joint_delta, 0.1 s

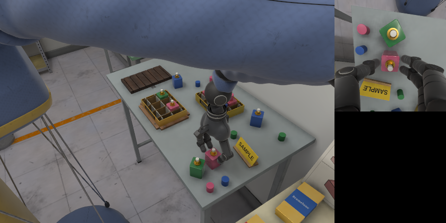R joints 86 67 -123 119 -57 -18 59, 513 -435 63, 0 2 -100, 21 98 2, 50, tips 0 -37 177, 15 36 178, -15 36 178. Torso joints 882. Base. Camera 39 -762 748, 50 58 -65, 71 -70 -8

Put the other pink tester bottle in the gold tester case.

R513499487503503502502491t500505500i500495500m500494500 T498 B500500500
